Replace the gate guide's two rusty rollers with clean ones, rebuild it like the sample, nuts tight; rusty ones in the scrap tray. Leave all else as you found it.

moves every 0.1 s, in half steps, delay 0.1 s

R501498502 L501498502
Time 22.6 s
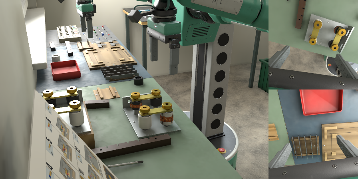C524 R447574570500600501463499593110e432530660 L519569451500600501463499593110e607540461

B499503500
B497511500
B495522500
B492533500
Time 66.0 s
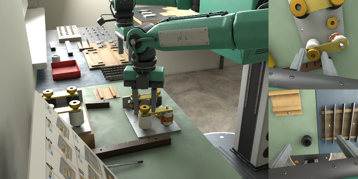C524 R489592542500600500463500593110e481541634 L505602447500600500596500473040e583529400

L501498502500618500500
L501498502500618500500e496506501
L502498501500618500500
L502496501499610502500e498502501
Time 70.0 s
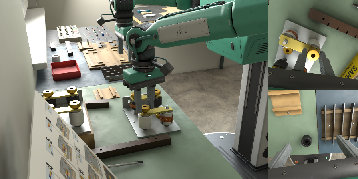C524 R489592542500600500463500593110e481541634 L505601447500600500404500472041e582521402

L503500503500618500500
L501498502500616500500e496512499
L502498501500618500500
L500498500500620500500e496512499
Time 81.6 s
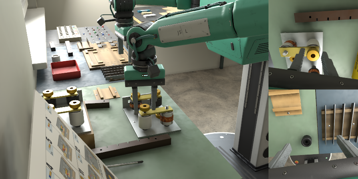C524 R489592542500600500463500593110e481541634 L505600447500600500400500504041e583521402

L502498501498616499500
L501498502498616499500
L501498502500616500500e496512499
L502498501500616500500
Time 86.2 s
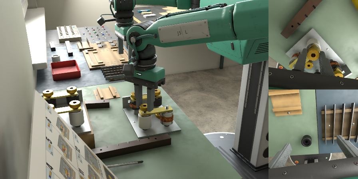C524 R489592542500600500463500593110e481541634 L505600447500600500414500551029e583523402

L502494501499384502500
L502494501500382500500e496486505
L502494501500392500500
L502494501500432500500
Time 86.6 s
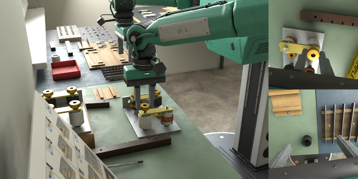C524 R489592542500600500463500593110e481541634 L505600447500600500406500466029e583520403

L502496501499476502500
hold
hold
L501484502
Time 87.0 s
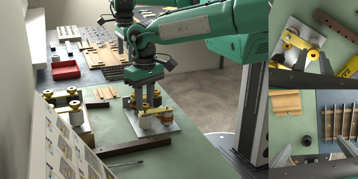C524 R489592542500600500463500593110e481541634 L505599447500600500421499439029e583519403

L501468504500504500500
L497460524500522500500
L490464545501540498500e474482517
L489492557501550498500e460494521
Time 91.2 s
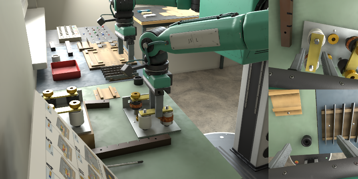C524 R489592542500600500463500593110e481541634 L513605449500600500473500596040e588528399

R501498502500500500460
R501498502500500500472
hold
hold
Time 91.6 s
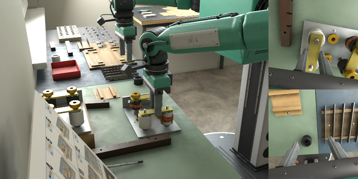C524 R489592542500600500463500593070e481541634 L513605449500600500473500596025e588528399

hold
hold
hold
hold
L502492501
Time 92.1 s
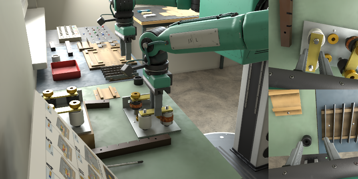C524 R489592542500600500463500593050e481541634 L513605449500600500473500596025e588528399

L502482501
R510498480 L502468501
R524498442500502500500 L502454501e503480503
R537496407 L512444483e522480496
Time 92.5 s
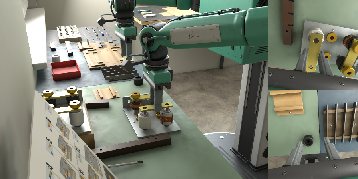C524 R490592539500600500464500593050e480541632 L514600449500600500473500596025e588526399

R545494388500504500500 L532440451e555486485
R550494379 L549448423e580498478
R550494377498504501500 L558468407e593512476
R548494377498504501500 L562486402e596520479
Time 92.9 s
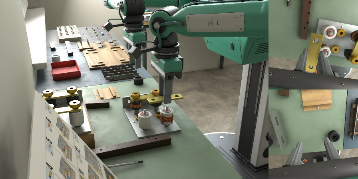C524 R499591514500600501466499594050e477540607 L521589437500600500473500596025e600523396

R546494378498504499500 L562494400e593526484
R547496381498504499500 L562496400e589530490
R547494381498506499500 L562494402e581528496
R547496381 L562496402e573528499
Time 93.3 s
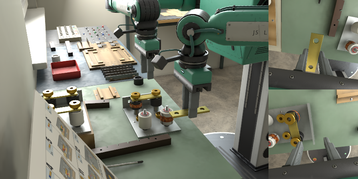C524 R509591486500600501469499595050e482539578 L534588414500600501473499596025e622529392

R548496379498504501500 L560498401e568528502
R543512386499504502500 L554506412
R538538397 L545516428
R527564427498502499500 L529516454
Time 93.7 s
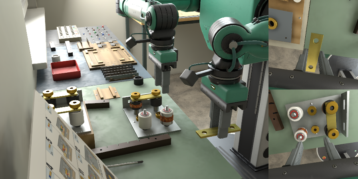C524 R519592460500600501472499596050e494539552 L547590393500600501473499596025e638536392

R509580469 L512506483
R499572498e507540492
R496546505e502524499
R499522504e501510498
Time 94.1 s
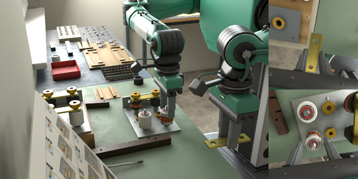C524 R521608453500600501473499596050e500547543 L549591389500600500473500596025e642538393

R501506502e501504498 Le496502499
hold
hold
hold
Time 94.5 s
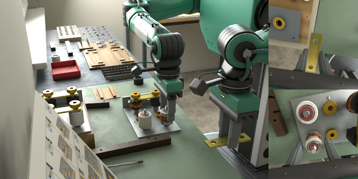C524 R521610453500600500473500596050e500549543 L549591389500600500473500596025e642538393

R499498502
hold
hold
L501496504
hold
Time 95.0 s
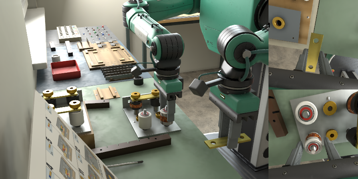C524 R521610453500600500473500596050e500549543 L549592389500600500473500596025e642538393

hold
hold
R501496504500500500460
R501496504500500500460
R499498502500500500460
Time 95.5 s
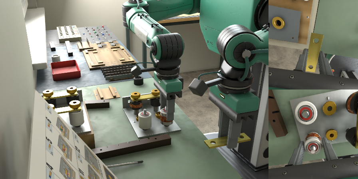C524 R521610453500600500473500596039e500548543 L549592389500600500473500596025e642538393

R499498502499500502490
R501492502498500501490
R501480502498500499490
R501468502
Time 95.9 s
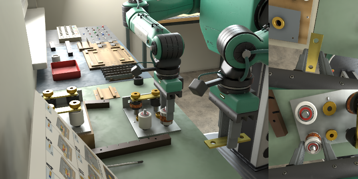C524 R521610453500600500473500596039e500548544 L549592389500600500473500596025e642538393

R501464502
R503478503
R503490503
R503506503
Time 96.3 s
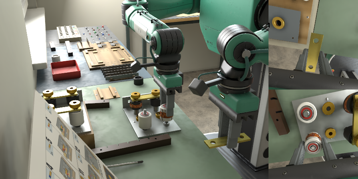C524 R521606453500600500473500596039e500547544 L549591389500600500473500596025e642538393

R503516503
R501520504
hold
hold
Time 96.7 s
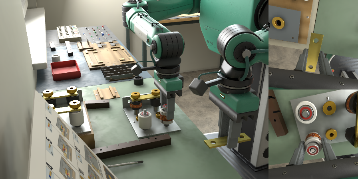C524 R521609453500600500473500596039e500549544 L549592389500600500473500596025e642538393

R501498502
hold
R501488502
hold
hold
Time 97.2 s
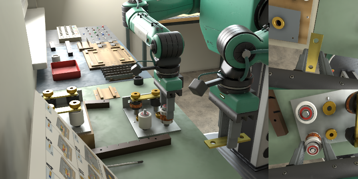C524 R521608453500600500473500596039e500548544 L549592389500600500473500596025e642538393

hold
R501508502500500500510
R501508502500500500508
hold
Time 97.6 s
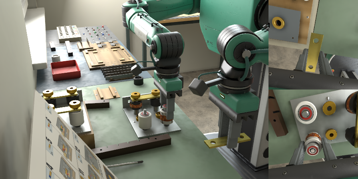C524 R521609453500600500473500596047e500549544 L549592389500600500473500596025e642538393

hold
R501496502
R501476502
R501450502
R501454502
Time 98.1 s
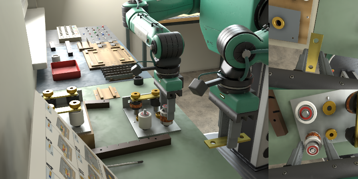C524 R521608453500600500473500596047e500548544 L549592389500600500473500596025e642538393

R501478502
hold
hold
R501498502500500500460
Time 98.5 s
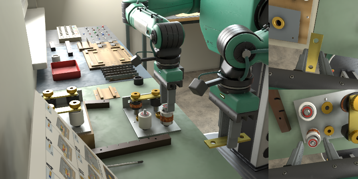C524 R521602453500600500473500596047e500545544 L549592389500600500473500596025e642538393

R501498502500500500460
R501498502500500500467
hold
hold
R501478502
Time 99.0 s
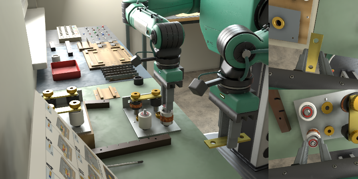C524 R521602453500600500473500596025e500546544 L549591389500600500473500596025e642538393

R501450504
R485434514
R464444529e483466522
R450486535
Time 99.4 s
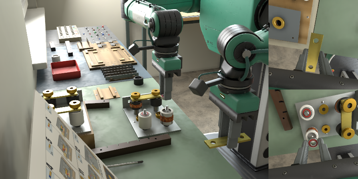C524 R519593455500600500473500596025e499542545 L549591389500600500473500596025e642538393

R448524534500498500500
R465556525
R488578511
R501584502
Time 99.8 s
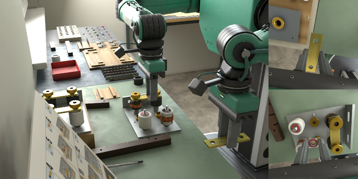C524 R510600461500600500472500596025e494543552 L549591389500600500473500596025e642538393

R501578502e505542497
R501558502e505530497
R501534502e504516493
R501514502e503512497
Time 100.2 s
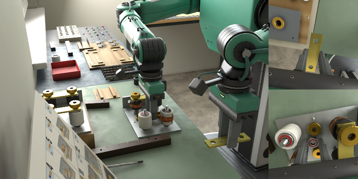C524 R510615461500600500472500596025e494552552 L549592389500600500473500596025e642537393

R501502502e502508499
Re502502499
hold
R499498502500500500525
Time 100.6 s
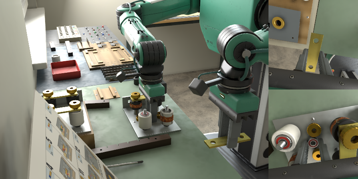C524 R510617461500600500472500596025e494553552 L549591389500600500473500596025e642537393

hold
hold
hold
hold
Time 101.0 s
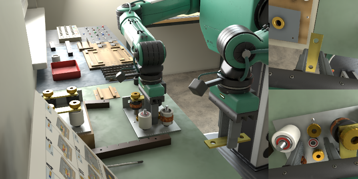C524 R510617461500600500472500596050e494553552 L549592389500600500473500596025e642537393

R501474502
R501442502
R501414502
R504400501e501444496 Le498500499
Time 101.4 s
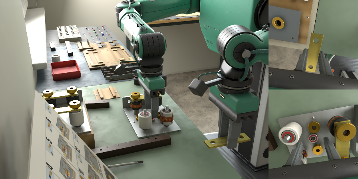C524 R510609461500600500472500596050e494550552 L549592389500600500473500596025e642537393

R517412491
R538438478
R551480470
R552518468
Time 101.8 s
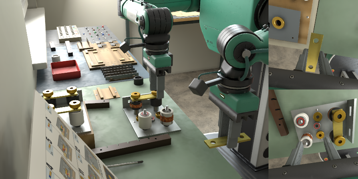C524 R515593457500600500472500596050e496540549 L549591389500600500473500596025e642537393

R536552478
R514576494
R503566503e503532497
R499540504
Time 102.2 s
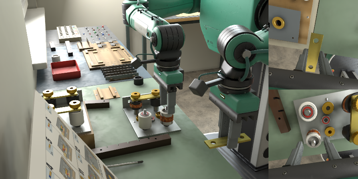C524 R521605453500600500472500596050e500547543 L549592389500600500473500596025e642537393

R501514502
R501502502
hold
hold
R501498502500502500460
